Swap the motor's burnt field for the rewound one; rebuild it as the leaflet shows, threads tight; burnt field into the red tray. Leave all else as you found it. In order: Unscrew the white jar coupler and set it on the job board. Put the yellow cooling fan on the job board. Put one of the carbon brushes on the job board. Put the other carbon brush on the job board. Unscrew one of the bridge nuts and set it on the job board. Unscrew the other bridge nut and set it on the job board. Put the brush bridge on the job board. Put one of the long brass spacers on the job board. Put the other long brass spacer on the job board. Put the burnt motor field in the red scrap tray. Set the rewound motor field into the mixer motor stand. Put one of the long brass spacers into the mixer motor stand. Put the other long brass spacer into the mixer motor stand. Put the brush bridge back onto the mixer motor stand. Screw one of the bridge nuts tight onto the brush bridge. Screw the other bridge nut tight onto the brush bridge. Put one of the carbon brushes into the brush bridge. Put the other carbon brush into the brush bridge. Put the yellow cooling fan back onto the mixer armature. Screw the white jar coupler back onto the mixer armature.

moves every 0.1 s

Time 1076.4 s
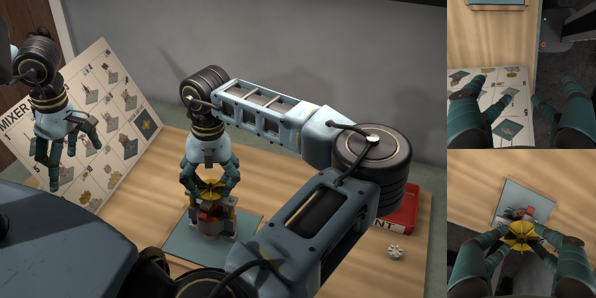C539 R492652407500600500600500502038t518474630i519528631m481528631r481473631e544592351 L422642416501600500460501408112t518571629i519434631m481475631r481524631e347591401

Li500494498
hold
hold
R500500498500499500500t500503500i500495499m500494499r500506499
Rt500499500i500500501m500501500r500499500
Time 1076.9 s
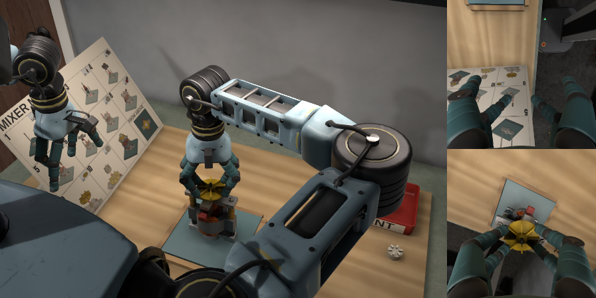C539 R492652407500600500600500502038t518473630i519528631m481528631r481473631e544592351 L422642416501600500460501408112t518571629i519430629m481475631r481524631e347591401

Rt500498500i500502500m500502500r500498500
R501498499t500496500i500504500m500504500r500496500
R501488499t500494500i500506500m500506500r500494500
R503477499t500494500r500494500 L502500497501501500500
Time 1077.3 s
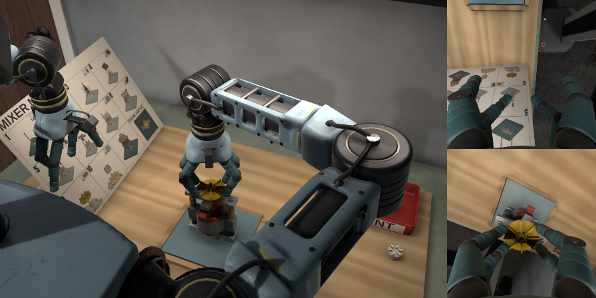C539 R492651407500600500600500503046t518469631i519531631m481532631r481469631e544592350 L422642416501600500460501408112t518571629i519430629m481475631r481524631e347591401

R516472496500499500500 L512503489506509498500
R534476492500497500500 L524506480513520496500
R552486489500495500500e524496470 L539510468522532496500
R565495486500493500500e527499463 L551513460529540497500
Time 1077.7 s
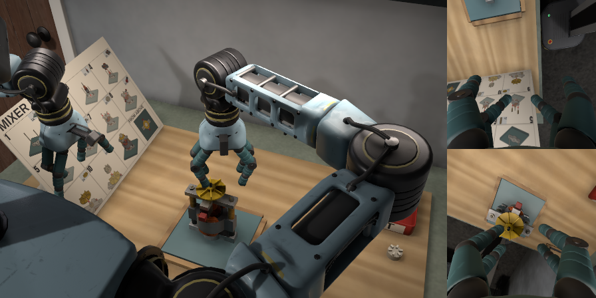C539 R499643405500600500600500505053t518465630i519535631m481535631r481465631e549589345 L427643412504600509448510415112t518571629i519430629m481476631r481524631e350590403

R572503485500493500500 L559516457534544499500
R573507485500493500500 L562517459536546502500e579488524
R572512486500493499500 L564517462538545506500e599489519
R570517486500493499500 L566517467540543510500e614487506
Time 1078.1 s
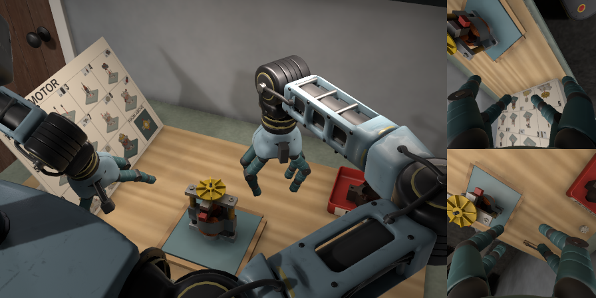C539 R525645400499600500599501514053t518465630i519535631m481535631r481465631e558591331 L449649399518587546412535467112t518571629i519430629m481476631r481524631e374587411

R569523486500493499500 L568517471541540513500e621492489
R568528486500493499500 L569518476543536516500
R566530486500493499500 L568518481543532518500
R565531487500493499500 L563519487540526518500
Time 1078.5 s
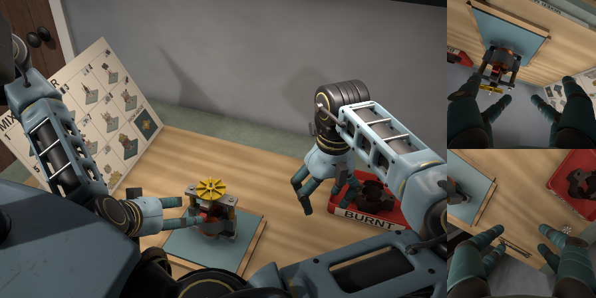C539 R549654396499600500597501523053t518465630i519535631m481535631r481465631e562595320 L473655391530562572405520522112t518571629i519430629m481476631r481524631e414585404

R564531487500493499500 L547519498529518514500
R564531488500493499500 L529519508517510508500
R564531488500493499500 L515518516
R563530488500493499500 L509517519e502510501
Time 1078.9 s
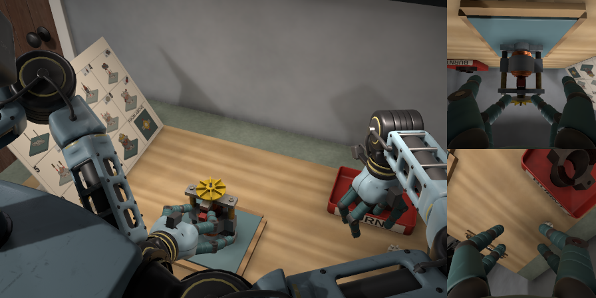C539 R571664392499600499595501530053t518465630i519535631m481535631r481465631e563599316 L486661392535546581408500540112t518571629i519430629m481476631r481524631e430587394

R558528489501494499500 L507514518
R550524490501495499500 L506511517
R533515493 L506509515
R516507496 L505508515e495511506
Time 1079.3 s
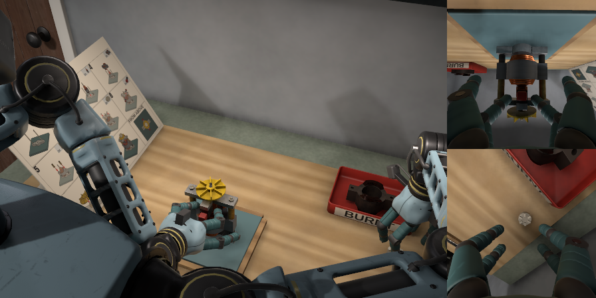C539 R589673388499600500593501536053t518465630i519535631m481535631r481465631e562602318 L489666398535546582408500540112t518571629i519430629m481476631r481524631e430589394

L505508516e492515509
L505507515e494514507
L503505511e495509505
hold
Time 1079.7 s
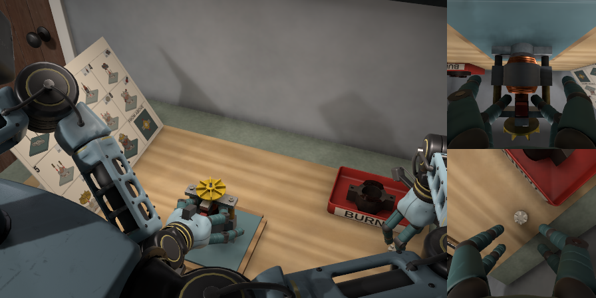C539 R590673388499600500593500537053t518465630i519535631m481535631r481465631e562603318 L491668403535546582408500540112t518571629i519430629m481476631r481524631e428593397

hold
hold
hold
hold
hold
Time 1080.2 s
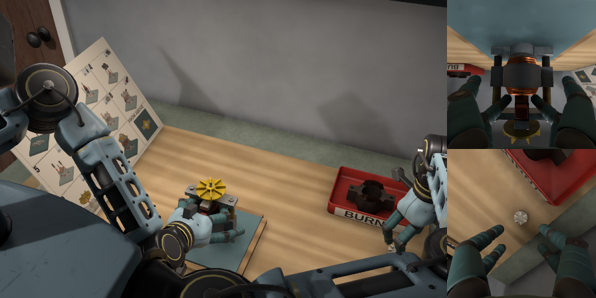C539 R590674388500600500593500537053t518465630i519535631m481535631r481465631e562603318 L491669404536546581408500540112t518571629i519430629m481476631r481524631e427594397

R497499500 L498500499
R497498500
R497498500
L498499500
hold
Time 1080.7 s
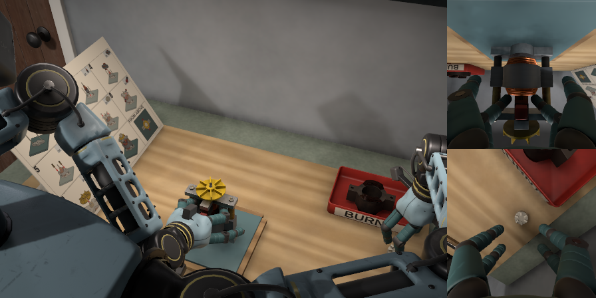C539 R590673388500600500593500537053t518465630i519535631m481535631r481465631e562603318 L491669404536546581408500540112t518571629i519430629m481476631r481524631e427594397

hold
hold
R498506499t500505500i500495500m500495500r500505500
R498513499
R498519499i500495500m500495500
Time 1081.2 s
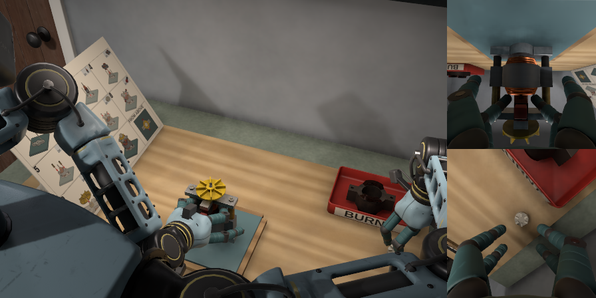C539 R590676388500600500593500536046t518469631i519531631m481532631r481468631e562604318 L491669404536546581408500540112t518571629i519430629m481476631r481524631e427594397

R499520499t500500501i500499500m500499500r500501500
R499520500t500504500i500494499m500494499r500506499
R499520499t500502500i500498500m500497500r500503500
R498519499t500503500i500495500m500495500r500505500
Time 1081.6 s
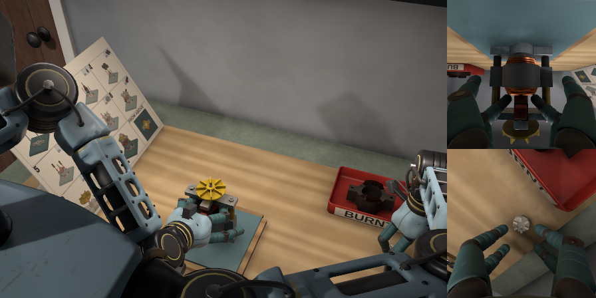C539 R590682388499600500593501537040t518472631i519528631m481528630r481472630e562606320 L491669404535546581408500540112t518571629i519430629m481476631r481524631e427594397

R498517499t501500500i500500501m500501500r500499500
R499511499i500501500m500501500r500499500e498502506
hold
Rr500500501
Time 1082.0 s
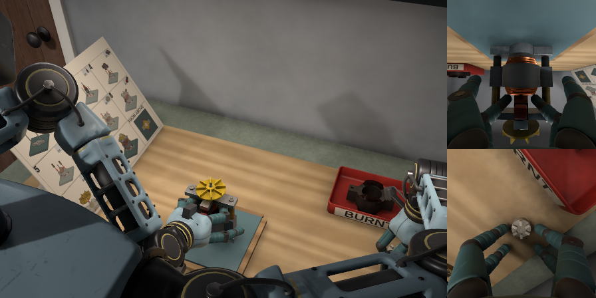C539 R590687388500600500593500536040t519472631i519528631m481528631r481472630e561607321 L491669404535546581408500540112t518571629i519430629m481476631r481524631e427594397

hold
R498499500
hold
Rt499511500i500489500m500489500r500511500
Rt499503500i500495499m500496500r500505499
Rt500503500i500497500r500504499
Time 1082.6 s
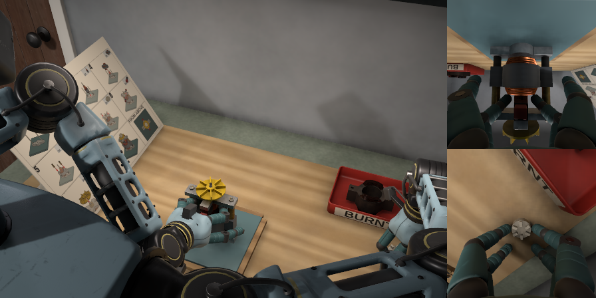C539 R590687388500600500593500537029t518478631i519523631m481523631r481478631e561607322 L491669404535546581408500540112t518571629i519430629m481476631r481524631e427594397

Rt500505500i500495500m500496500r500505500
Rt500505500i500496500
Rt500502500i500499500
Rt500501500i500498500m500500501r500501500
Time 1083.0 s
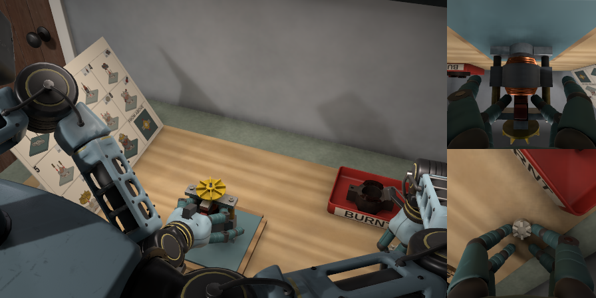C539 R590687388500600500593500537027t518479631i519522631m481519631r481482631e561607321 L491669404536546581408500540112t518571629i519430629m481476631r481524631e427594397

Rt500505499i500493498m500496499r500505498
Rt500508497i500487496m500491497r500509496
Rt500509497i500487496m500490496r500510496
R499498499t500509497i500486496m500492497r500508497
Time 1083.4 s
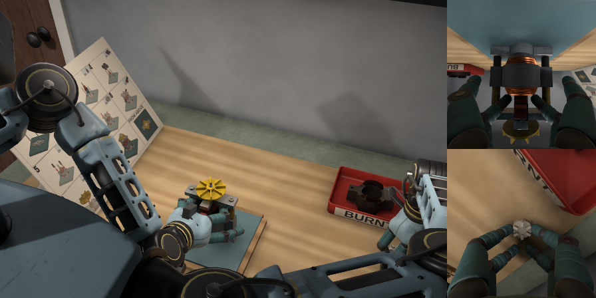C539 R590687388500600500593500537025t519481631i519522631m481512628r481490628e561607321 L491669404535546581408500540112t518571629i519430629m481476631r481524631e427594397

R498495499t500508498r500504499
R497486499500499499500
R494472500500497499500
R482461503500491500500
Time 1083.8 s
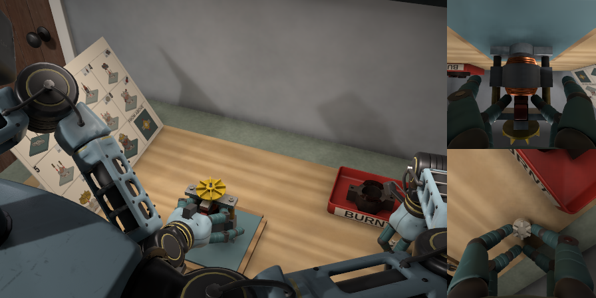C539 R589682388500600500592500538025t519480631i519521631m481509627r481493627e561606320 L491669404535546581408500540112t518571629i519430629m481476631r481524631e427594397

R462456507500480500500
R444455511500471500500
R434456513499466500500
R430456513499464500500
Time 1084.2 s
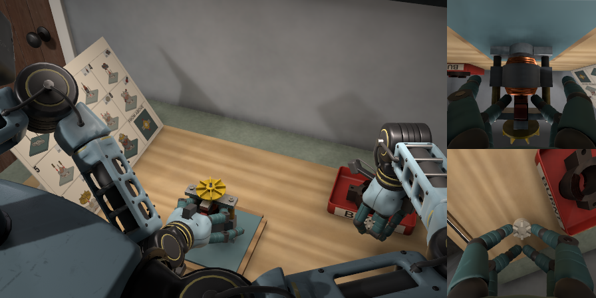C539 R571667393501600501575499566025t519480631i519521631m481509627r481493627e563601317 L491669404535546581408500540112t518571629i519430629m481476631r481524631e427594397

R429456514499463500500
R429456514500462501500e495484518
R429456514499462501500
R428458514499462501500
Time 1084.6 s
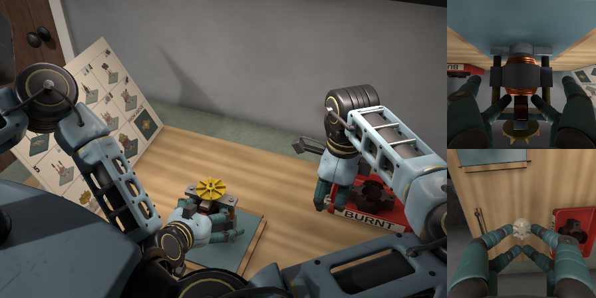C539 R551655397501600500546499589025t519480631i519521631m481509627r481493627e561596321 L491669404535546581408500540112t518571629i519430629m481476631r481524631e427594397

R427460514499461501500
R424467515499460501500
R422476515500459501500
R419485516500458501500e475490544
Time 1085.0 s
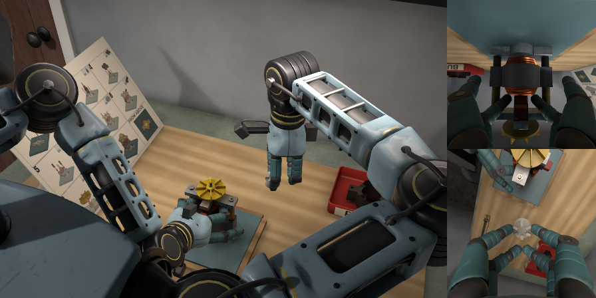C539 R523642403500600500495500600025t519480631i519521631m481509627r481493627e557592333 L491669404535546581408500540112t518571629i519430629m481476631r481524631e428594397

R418492516500457501500
R425500515500461500500
R438507512500468501500
R457510508500478501500
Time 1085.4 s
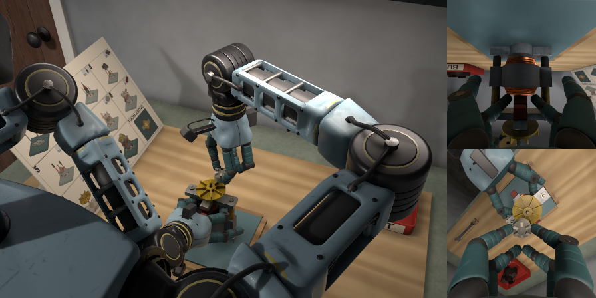C539 R500643409500600499454501589025t519480631i519521631m481509627r481493627e547590347 L491669404535546581408500540112t518571629i519430629m481476631r481524631e428594397

R476507503500488501500
hold
hold
hold
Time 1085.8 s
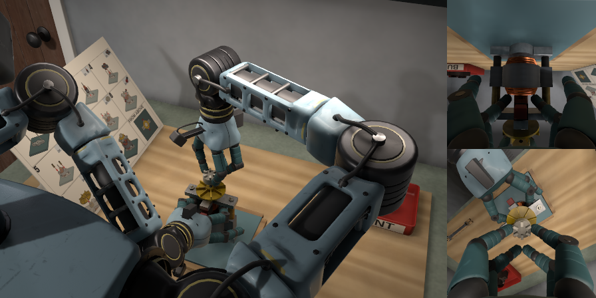C539 R496644409500600499448500585025t519480631i519521631m481509627r481493627e544591350 L491669404535546581408500540112t518571629i519430629m481476631r481524631e428594397

hold
R499502499501500500500
R499504499
R499505499
R499505499
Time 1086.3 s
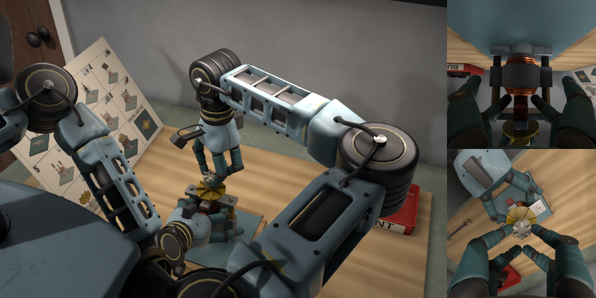C539 R496645409500600500448500585025t519480631i519521631m481509627r481493627e545591350 L491669404536546581408500540112t518571629i519430629m481476631r481524631e428594397

R499506499
R499506499
hold
hold
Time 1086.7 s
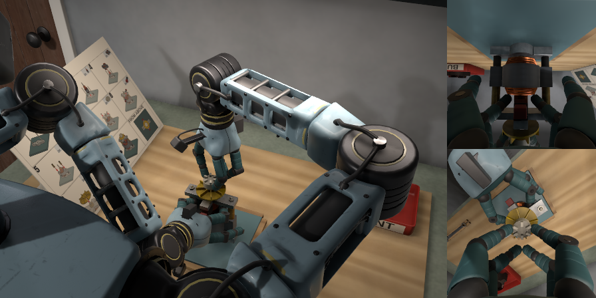C539 R496647409500600500448500585025t519480631i519521631m481509627r481493627e545592350 L491669404536546581408500540112t518571629i519430629m481476631r481524631e428594397

R498500499
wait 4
R499501499
hold
hold
R499500499
hold
hold
Lm500510501r500490501
Lm500516497r500484497
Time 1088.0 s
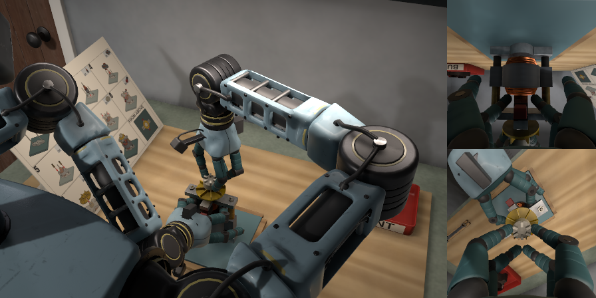C539 R496647409500600500448500585025t519480631i519521631m481509627r481493627e545592350 L491669404536546581408500540112t518571629i519430629m481477631r481523632e428594397

Lm500516496r500484496
Lm500518493r500482493
Lm500518493r500482493
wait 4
L499502499
L499505499
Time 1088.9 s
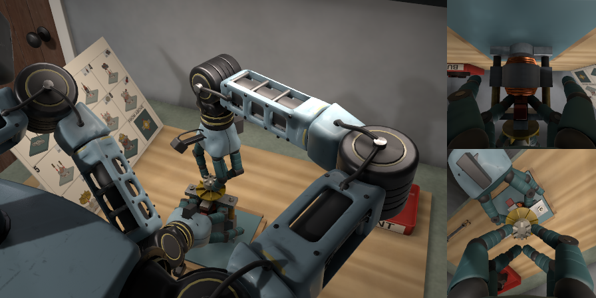C539 R496647409500600500448500585025t519480631i519521631m481509627r481493627e545592350 L491669404535546581408500540112t518571629i519430629m481482631r481516631e428594397

L498508498
L498510499
L499508499
hold
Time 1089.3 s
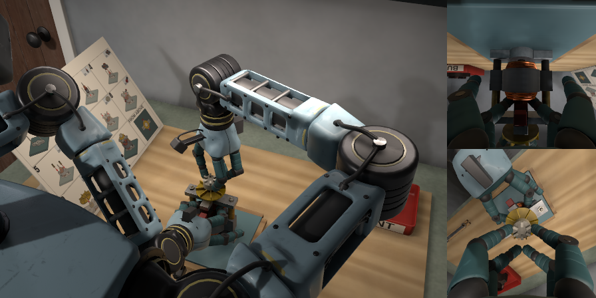C539 R496647409500600500448500585025t519480631i519521631m481509627r481493627e545592350 L491670404536545582408500540112t518571629i519430629m481482631r481516631e428595397

hold
hold
R501500497500524500500t500512496i500481493m500495498r500505498
R502500494500548500500t500513496i500478492m500493497r500507497
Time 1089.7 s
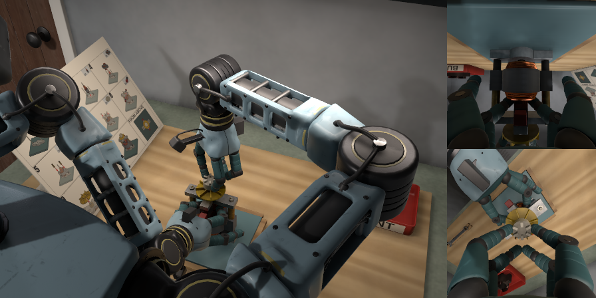C539 R496647408500600500460500592024t518481631i519521631m481508627r481494627e545592350 L491670404536545582408500540112t518571629i519430629m481482631r481516631e428595396

R502500491500566500500t500514495e505496494
R500501489500572500500r500506497e504493494
R497501489500574500500t500513495i500480492
R495500489500575500500
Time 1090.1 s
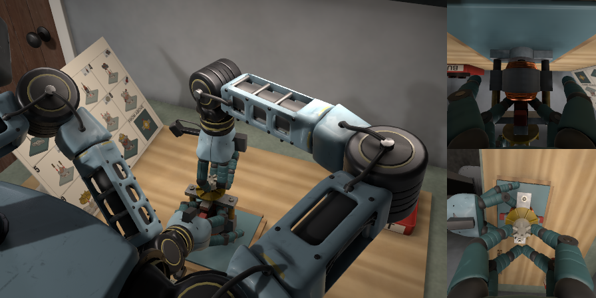C539 R496648405500600501540499592024t518481631i519521631m481507627r481495627e547590348 L491670404536545582408500540112t518571629i519430629m481482631r481516631e428595397

R493500490500575500500
R491500492500575500500
R490500494500575500500
R488500496500575500500e495493504
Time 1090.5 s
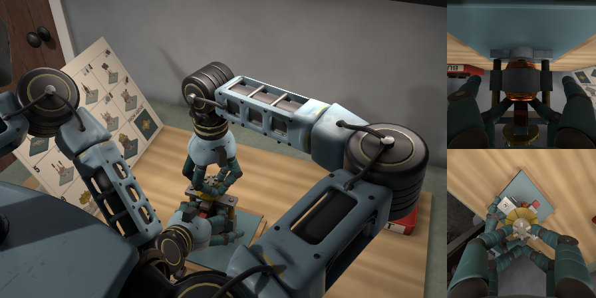C539 R493648402500600501596499528024t518481631i519521631m481507627r481495627e547589347 L491670404536545582408500540112t518571629i519430629m481482631r481516631e428595397

R488500499500575500500i500479492e493492506
R488500501500575501500e492492507
R489500504500576501500
R490501506500576501500
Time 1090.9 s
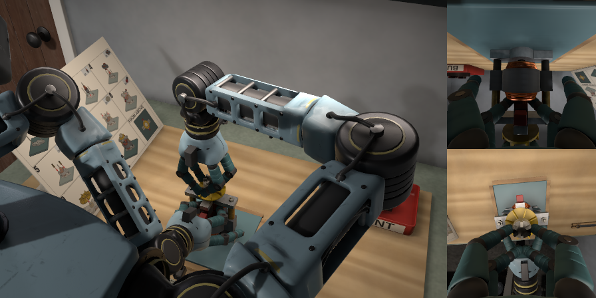C539 R490648403500600500583500444024t518481631i519521631m481507627r481495627e544587349 L491670404536545582408500540112t518571629i519430629m481482631r481516631e428595396

R491501508500575500500
R493500509500575500500
R495500510500575500500e490493507
R498500511500575500500e491493506
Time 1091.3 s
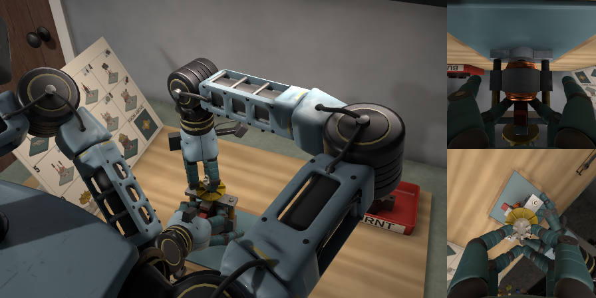C539 R488648406500600500511500401024t518481631i519521631m481507627r481495627e541585352 L491670404536545582408500540112t518571629i519430629m481482631r481516631e429595396

R501500511500575500500e493493504
R503500511500575501500e494493503
R505501510500575500500e495493502
R507501508500575500500e498495500
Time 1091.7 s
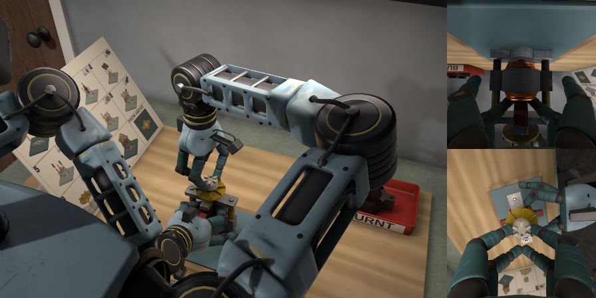C539 R489648410500600499431500428024t518480631i519521631m481507627r481495627e539583353 L491670404536545582408500540112t518571629i519430629m481482631r481516631e428595396

R509500506500575500500
R510500504501575500500
R511500502501575500500
R510501500500571500500
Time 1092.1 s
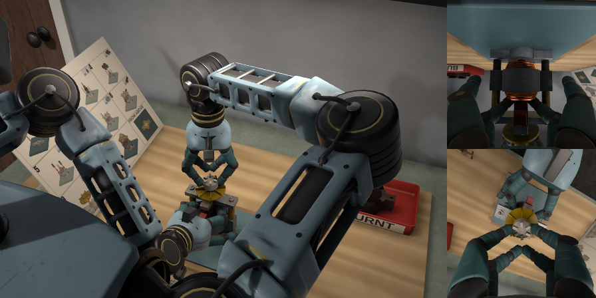C539 R492648411500600500400500496024t518480631i519521631m481507627r481495627e539581352 L491670404536545582408500540112t518571629i519430629m481482631r481516631e428595396

R507500499500551500500
hold
R501500500
hold
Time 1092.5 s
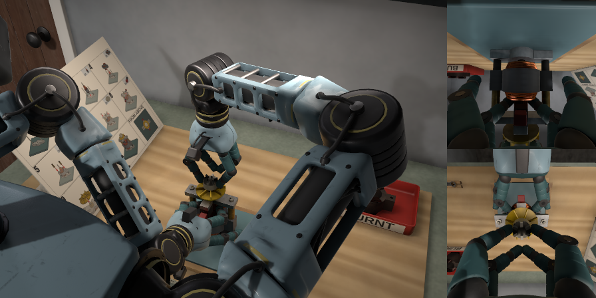C539 R494648411500600500408500539024t518480631i519521631m481507627r481495627e540580351 L491670404536545582408500540112t518571629i519430629m481482631r481516631e428595396

R499501500500501500500
hold
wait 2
R500500500t500507498i499489497m500497499r500503499
R499499501500495500500t500499500i500501500m500500499r500501500
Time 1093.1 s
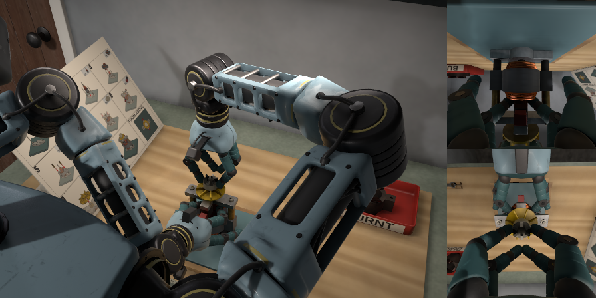C539 R494648411500600500408500539025t518480631i519521631m481507627r481495627e540580351 L491670404536545582408500540112t518571629i519430629m481482631r481516631e428595397

R496499501500475500500t500498500i500502500m500502500r500498500
R492500501500453500500t500496500i500504500m500504500r500496500
R489500500500436500500t500492500i500508500m500513502r500485502e496504505
R488500499500429500500t500492500i500508500m500515503r500483503
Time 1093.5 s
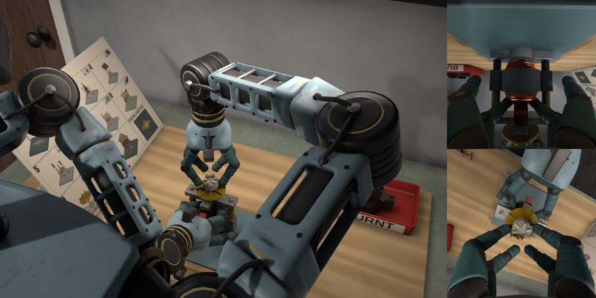C539 R492648411500600500401500487037t518474631i519527631m481515628r481487628e539581352 L491670404536545582408500540112t518571629i519430629m481482631r481516631e428595396

R488500496500426500500t500497500i500503500m500514503r500484503
R489500494500426500500m500509502r500489502
R491500491501425500500m500506501
R493500490500425500500m500504501
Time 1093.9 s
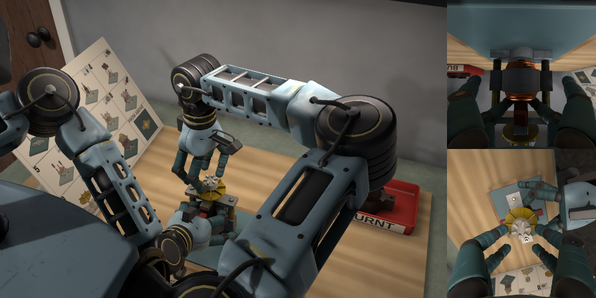C539 R488648409500600500446500416040t518472631i519528631m481526630r481474631e539583353 L491670404536545582408500540112t518571629i519430629m481482631r481516631e428595396

R496500489500425500500
R498500488500425500500
R500500488500426500500e508505494
R503500488500426500500e508503493
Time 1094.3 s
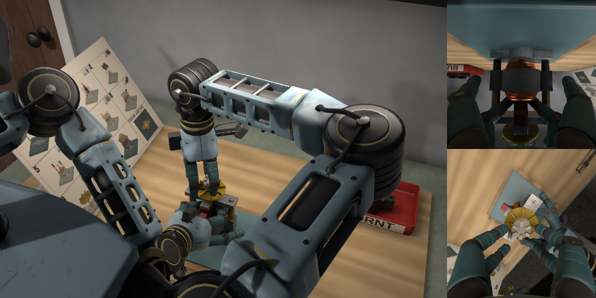C539 R488648405500600500529500404040t518472631i519528631m481528631r481473631e541586352 L491670404536545582408500540112t518571629i519430629m481482631r481516631e428595396

R505499489500425500500e508503493
R507499491500425500500e508504493
R509500493500425500500
R511500495500425500500
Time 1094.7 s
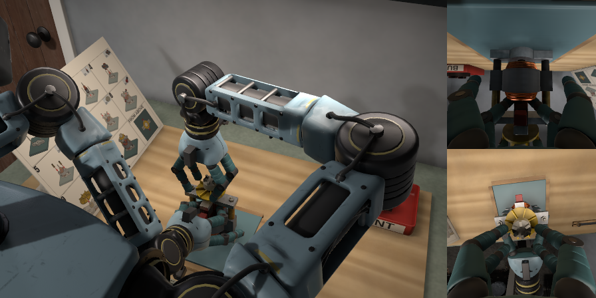C539 R490648402500600500592500461040t518472631i519528631m481528631r481473631e544587349 L491670404536545582408500540112t518571629i519430629m481482631r481516631e428595397

R511500498500425500500
R511500500500425500500
R511500503500425500500
R510500505500425499500e502504499
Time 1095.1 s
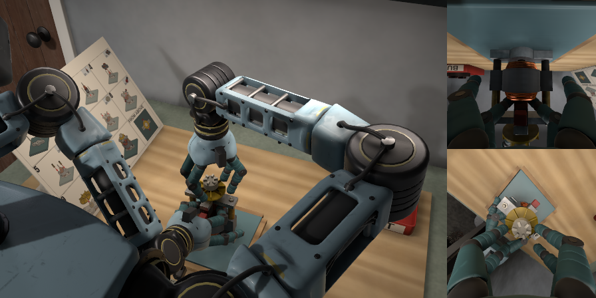C539 R494648402500600500589500546040t518472631i519528631m481528631r481473631e547590347 L491670404536545582408500540112t518571629i519430629m481482631r481516631e428595397

R509500508500425500500e500501500
R507500509500425500500
R504500510500426500500
R502500511500425500500
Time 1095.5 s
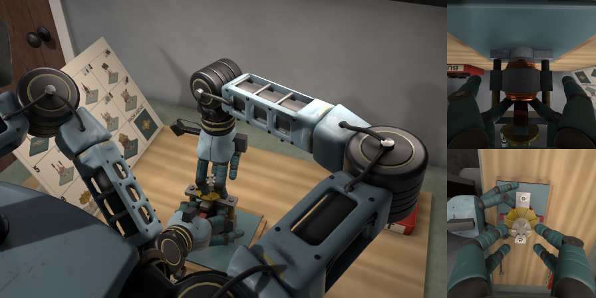C539 R497648406500600500522500597040t518472631i519528631m481528631r481473631e547591347 L491670404536545582408500540112t518571629i519430629m481482631r481516631e428595397

R499500511500425500500
R497500511500429500500
R497500508501450500500
R498500504501473500500
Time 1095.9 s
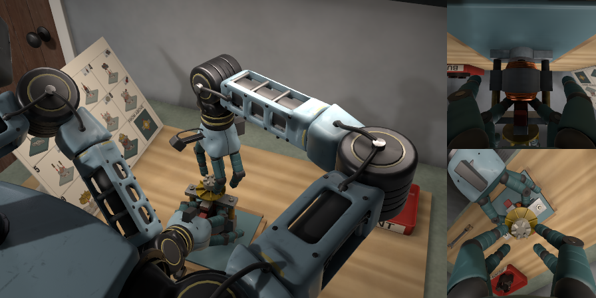C539 R496648409500600500452500588040t518472631i519528631m481528631r481473631e545593350 L491670404536545582408500540112t518571629i519430629m481482631r481516631e428595397

hold
hold
hold
hold
Rt500511500i500489500m500489500r500510500
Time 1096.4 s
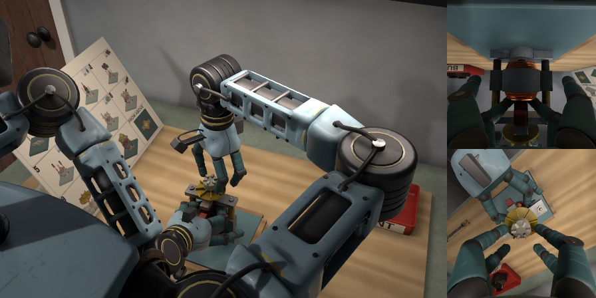C539 R496648409499600500448499585040t518472631i519528631m481528631r481473631e545593350 L491670404536545582408500540112t518571629i519430629m481482631r481516631e428595397

Rt500503499i500494499m500495499r500504499
R500500500500501499500t500503500i500496500m500497500r500503500
Ri500495500m500495500r500504500
Rt500499501m500496501r500503501
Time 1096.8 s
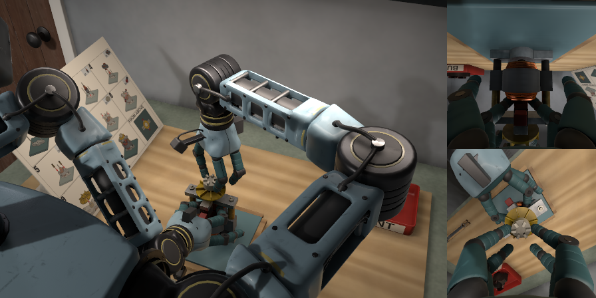C539 R496648409500600500448500586029t518477631i519522631m481522631r481478630e545593350 L491670404536545582408500540112t518571629i519430629m481482631r481516631e428595397

Ri500498500r500503500
R500500499500501500500t500502500i500496499m500498500
R500500498500505500500t500508498i500489496m500491497r500508497
R501500496500524500500t500512496i500482493m500484493r500515494e502495497
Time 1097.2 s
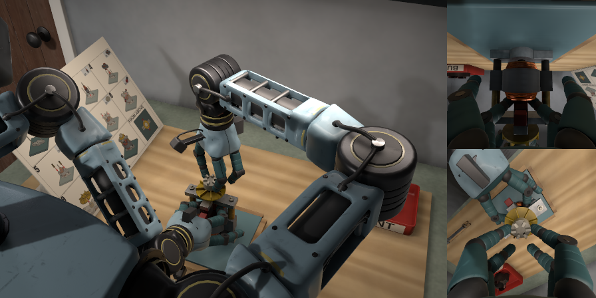C539 R496648409500600500452500588026t518478631i519520631m481515630r481484629e545593350 L491670404536545582408500540112t518571629i519430629m481482631r481516631e428595397

R502500492500545500500t500512496i500479492m500483493r500517494
R501500490500562500500t500513496i500478492m500487495r500513495
R500499488500570500500m500494497
R497499488500574501500r500506498
